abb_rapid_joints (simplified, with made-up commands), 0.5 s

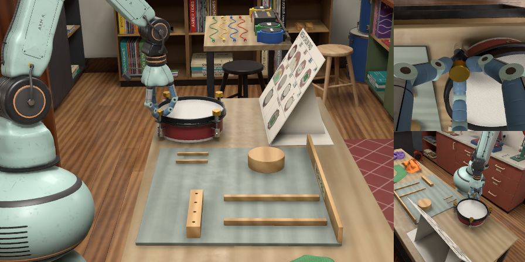R joints 50 13 120 11 41 -28, 249 -310 950, 1 -1 -100, 87 -50 2, 19, tips 0 -18 145, 16 9 145, -15 9 145. Torso joints 249. Base. Camera -1341 -509 1538, 92 5 -38, 4 -100 -3
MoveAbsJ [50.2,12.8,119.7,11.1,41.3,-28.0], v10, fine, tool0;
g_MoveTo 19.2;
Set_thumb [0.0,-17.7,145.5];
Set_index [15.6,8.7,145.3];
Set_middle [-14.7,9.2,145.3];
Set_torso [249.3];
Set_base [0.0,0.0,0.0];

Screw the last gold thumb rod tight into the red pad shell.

MoveAbsJ [49.9,12.6,119.7,10.8,41.3,35.4], v10, fine, tool0;
g_MoveTo 4.5;
Set_thumb [0.0,-1.4,137.0];
Set_index [-4.2,-2.2,133.1];
Set_middle [5.3,-3.7,132.3];
Set_base [0.1,0.1,0.0];
